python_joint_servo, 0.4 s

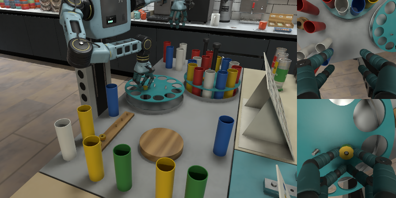R joints 56 37 -82 117 -119 90 8, 359 -84 87, 0 0 -100, -34 -94 0, 20, tips 19 -18 130, 19 18 130, -19 5 128, -19 -6 128. L joints 120 77 -100 130 -72 101 -38, 348 272 331, 0 0 -100, -5 -100 0, 50, tips 19 33 131, 19 -33 131, -19 -33 131, -19 33 131. Torso joints 758. Base. Camera 969 -907 593, -50 71 -50, 82 58 0
right.servo_j([0.985, 0.643, -1.428, 2.038, -2.081, 1.578, 0.134])
right.gripper.move(0.020)
right.move_thumb(0.019, -0.018, 0.130)
right.move_index(0.019, 0.018, 0.130)
right.move_middle(-0.019, 0.005, 0.128)
right.move_ring(-0.019, -0.006, 0.128)
left.servo_j([2.098, 1.338, -1.739, 2.269, -1.256, 1.758, -0.668])
left.gripper.move(0.050)
left.move_thumb(0.019, 0.033, 0.131)
left.move_index(0.019, -0.033, 0.131)
left.move_middle(-0.019, -0.033, 0.131)
left.move_ring(-0.019, 0.033, 0.131)
torso.move(0.758)
base.move(0.000, 0.000, 0.000)

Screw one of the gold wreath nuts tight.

right.servo_j([0.887, 0.571, -1.311, 1.970, -2.143, 1.653, 1.058])
right.gripper.move(0.005)
right.move_thumb(0.019, -0.005, 0.125)
right.move_index(0.019, -0.001, 0.122)
right.move_middle(-0.019, -0.007, 0.122)
right.move_ring(-0.019, 0.005, 0.122)
left.servo_j([2.097, 1.338, -1.740, 2.270, -1.257, 1.757, -0.667])
